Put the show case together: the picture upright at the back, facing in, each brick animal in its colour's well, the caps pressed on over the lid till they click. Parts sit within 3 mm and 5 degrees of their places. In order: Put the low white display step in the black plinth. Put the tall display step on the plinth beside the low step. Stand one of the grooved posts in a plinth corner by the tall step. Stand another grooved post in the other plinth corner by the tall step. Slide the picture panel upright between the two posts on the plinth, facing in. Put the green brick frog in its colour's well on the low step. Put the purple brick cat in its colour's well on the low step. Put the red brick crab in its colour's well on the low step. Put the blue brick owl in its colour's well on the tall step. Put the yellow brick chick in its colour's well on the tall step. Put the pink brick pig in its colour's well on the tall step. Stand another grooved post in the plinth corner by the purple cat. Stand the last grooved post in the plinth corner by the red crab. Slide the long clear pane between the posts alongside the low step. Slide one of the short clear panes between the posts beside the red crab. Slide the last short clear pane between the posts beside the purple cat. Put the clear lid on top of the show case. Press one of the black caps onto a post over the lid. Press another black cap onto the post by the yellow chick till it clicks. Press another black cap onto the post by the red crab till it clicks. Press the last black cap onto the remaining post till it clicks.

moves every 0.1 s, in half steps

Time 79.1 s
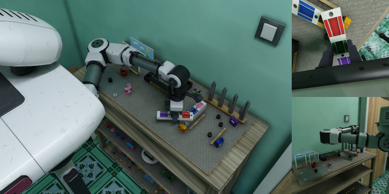C548 R517717414499600499501499400033e442667459

R491500589503400499500e446494502
R490500591501400498500e448490498
R490500591501400498500
R490500591500400500500
R491498589502400501500e471492498
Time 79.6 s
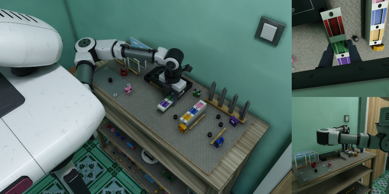C548 R515718438500600499580500440033e429665459

R491500589502400501500e471488498
R491500589503400499500e479490497
R491500589501400498500e481490496
R491498589501400498500
R491498589500402500500
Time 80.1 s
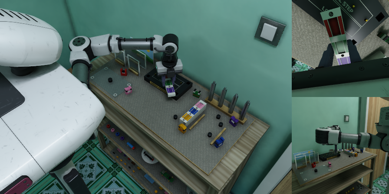C548 R513718459499600499599501517033e424663459

R493500583502406501500
R493508570502422501500e500496500
R493514553502440501500e500498500
R496520532501464498500e502504501
R500524512501486498500
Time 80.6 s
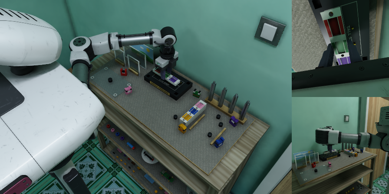C548 R511721475499600499569501572033e424663459

R501516503
R498506499500500500500
hold
R500498500
R500500500
R498510499498500499500
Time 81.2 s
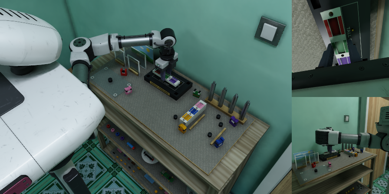C548 R511722475499600499569501573033e424664459

R497518498499500497500
R497520498499500497500
R498518499
R500518500
R500516500
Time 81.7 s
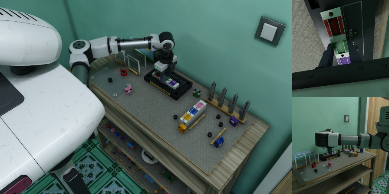C548 R511727475501600499569501573033e422668459

R500510500
hold
hold
R500500500500500500510
R500500500500500500506
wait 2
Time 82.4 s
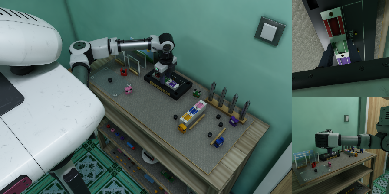C548 R511728475501600499569501573037e422668459

hold
hold
hold
hold
R500486500
R501470498
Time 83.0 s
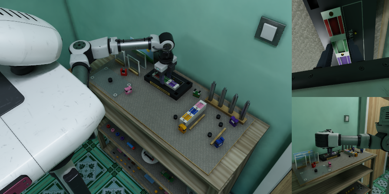C548 R511727475501600499569501573039e422668459

R508458486500512500500
R518458469500528500500e513476501
R534472443500552500500e529480502
R547488421500572500507e539492504
R555496405500586500500e553500504
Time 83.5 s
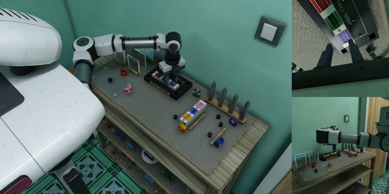C548 R518719461501600498592500538039e427664459

R557496401502590501500e563500503
R558496400502592501500e568504501
R558498400500592500500e574504498
R557498401498590499500e576502495
R555498405500586500500e576504492
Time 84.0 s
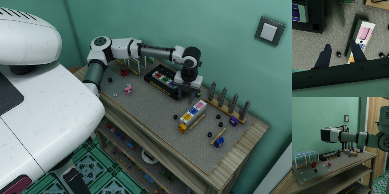C548 R533719436500600499591500458046e445664459

R545502420500572500500e565506490
R534510439500556500500e552504490
R519516467500532500500
R508518486498514499500
R502514497
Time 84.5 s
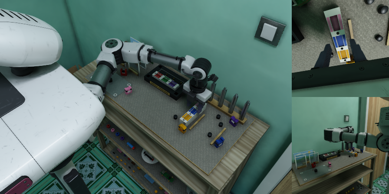C548 R540721425500600499571500429046e456666457

hold
hold
hold
R501510503
R501524503500498500500
R501536503
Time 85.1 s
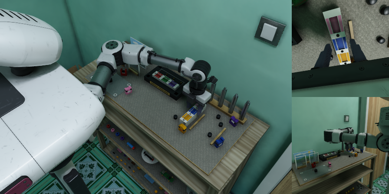C548 R540725425500600499571499430046e456668457

R499538502
R499532502
R500522500
R500512500
R500504500
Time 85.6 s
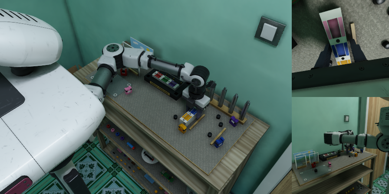C548 R540731425500600499571499430046e456672457

hold
R500500500500500500460
R500500500500500500460
R500500500500500500460
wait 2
R500500500500500500466
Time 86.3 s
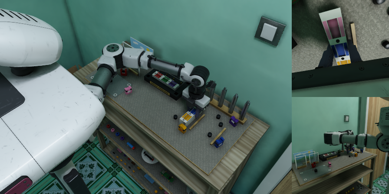C548 R540731425500600499571499430033e456672457

hold
hold
R499484502500498500500
R497464505500494500500
R492440523500482500500e487464502
R483428543499466502500e473452503
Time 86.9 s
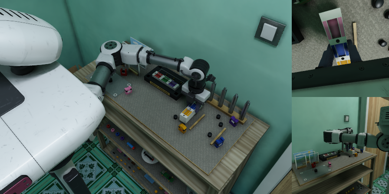C548 R539723428500600499577499436033e454668458

R473430569500444500500
R464446590500428500500
R459466606500416500500
R455490610500412500500e442490504
R455502613500410500500e446488502
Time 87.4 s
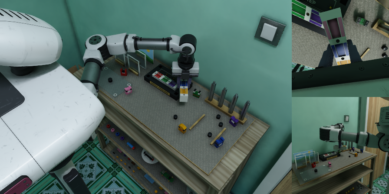C548 R529713453500600498600500501033e441662459

R455504613502410501500
R456504611502412501500
R458502605500416500500
R466512586500430500500e473504499
R474522563500448500500e482504499
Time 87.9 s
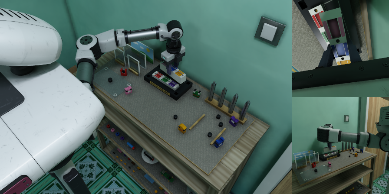C548 R518716479500600498574501567033e431662459

R485528535502472501500
R495526513
R502516501
R501506498501500498500
hold
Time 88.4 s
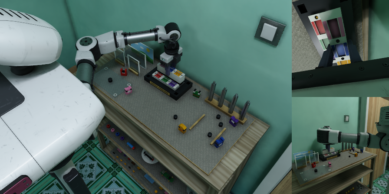C548 R517720482501600499569500573033e430664459

R500498500500500500500
hold
hold
R500506500
R500514500
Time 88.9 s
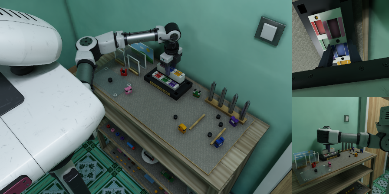C548 R517721482501600499569500573033e430664459

R500516500499500502500
R500514500
R500514500
R500514500
hold
